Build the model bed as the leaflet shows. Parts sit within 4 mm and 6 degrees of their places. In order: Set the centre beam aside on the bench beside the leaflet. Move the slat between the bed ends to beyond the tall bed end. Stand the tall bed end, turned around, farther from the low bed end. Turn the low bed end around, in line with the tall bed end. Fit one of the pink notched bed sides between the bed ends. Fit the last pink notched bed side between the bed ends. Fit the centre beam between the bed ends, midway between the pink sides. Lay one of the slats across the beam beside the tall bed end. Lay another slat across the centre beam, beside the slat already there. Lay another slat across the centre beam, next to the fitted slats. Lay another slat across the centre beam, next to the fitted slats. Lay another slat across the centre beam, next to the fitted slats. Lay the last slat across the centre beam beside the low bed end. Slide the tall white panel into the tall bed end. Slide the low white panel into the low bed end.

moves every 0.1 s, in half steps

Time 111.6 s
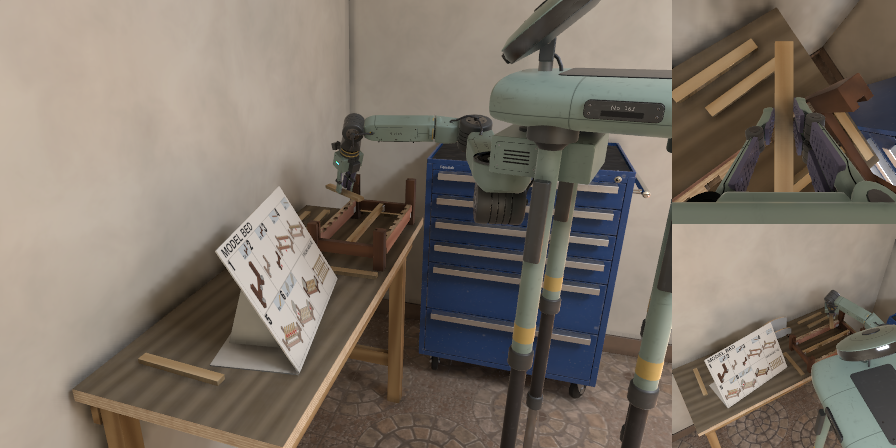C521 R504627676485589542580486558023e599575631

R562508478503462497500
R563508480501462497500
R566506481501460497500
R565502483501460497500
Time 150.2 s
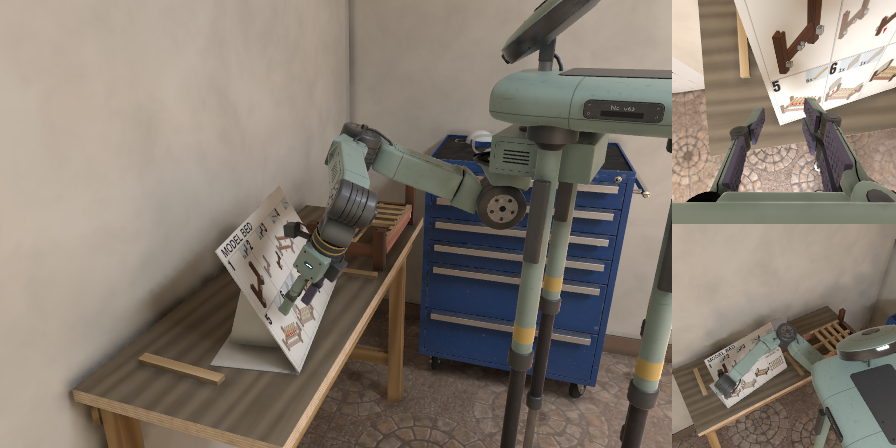C521 R477619466456586525548499588048e510563544

R476490393
R471494395
R464498396
R455502410498498501500
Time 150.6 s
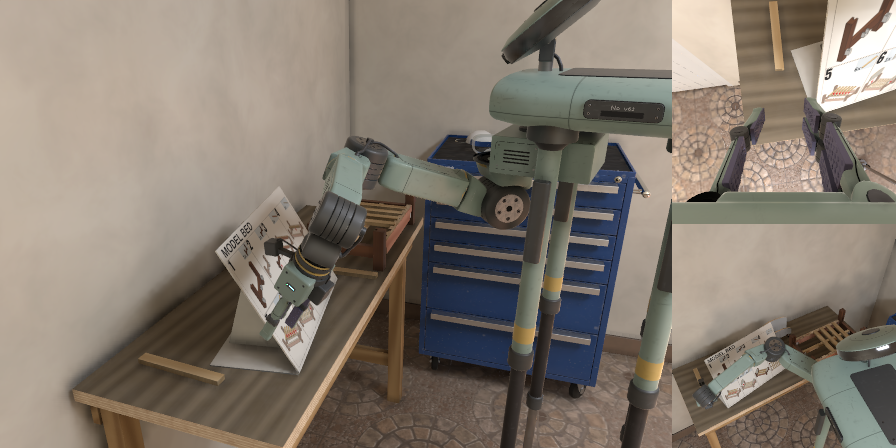C521 R472618447456586525548499588048e512566521

R448508429498496501500
R436518457497496499500
R428528485497494499500
R418538517497494499500
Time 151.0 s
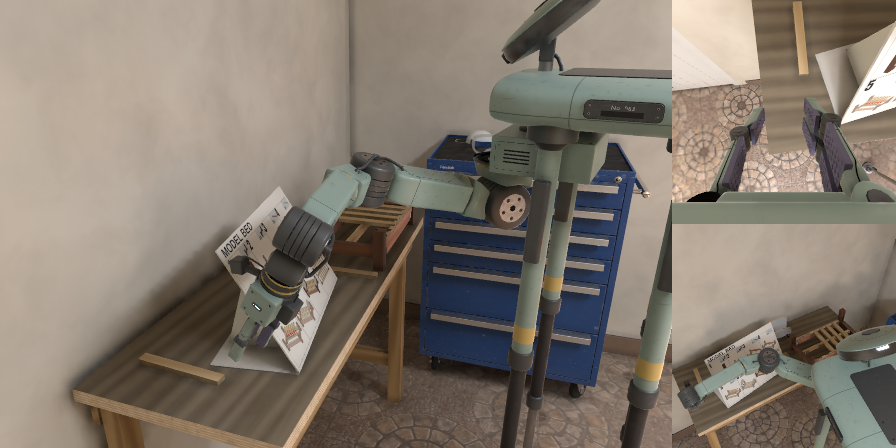C521 R458622437457587523546499589048e514572508

R415544540497494497500
R417548559497494497500
R421550570497494497500
R431548573497496497500
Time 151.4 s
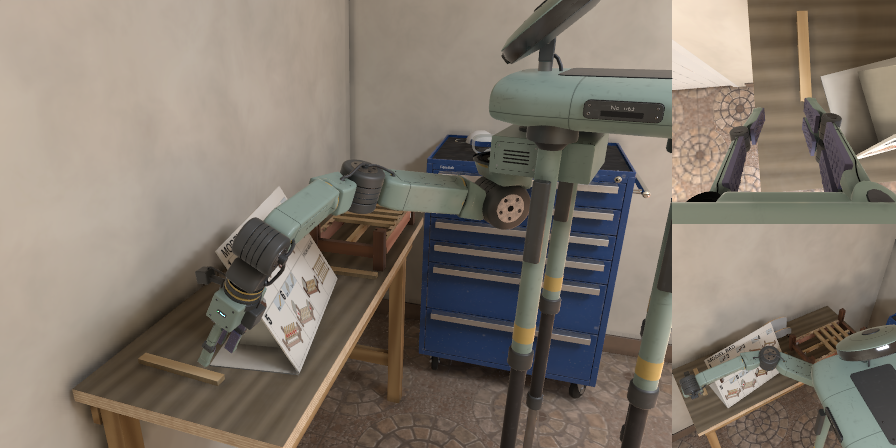C521 R442632449458589520542499591048e510578515

R432548576497496497500
R440546573
R445546571499496498500
R460540554
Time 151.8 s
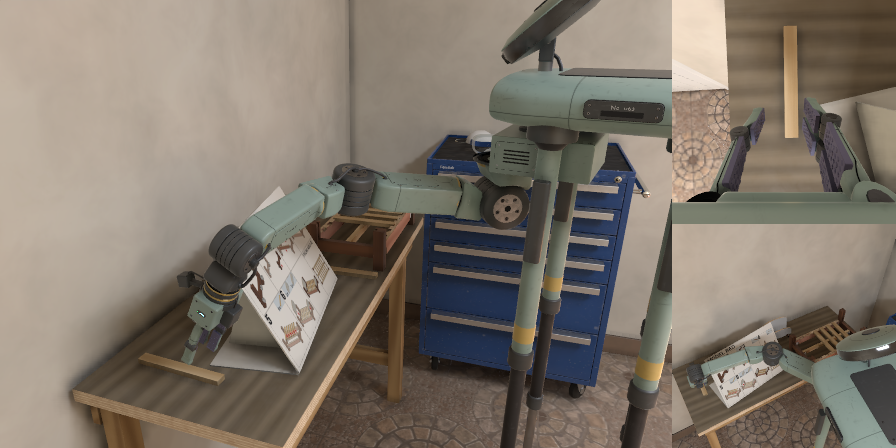C521 R430642464460590518540500592048e506583526

R474532535
R487516516
hold
hold
hold
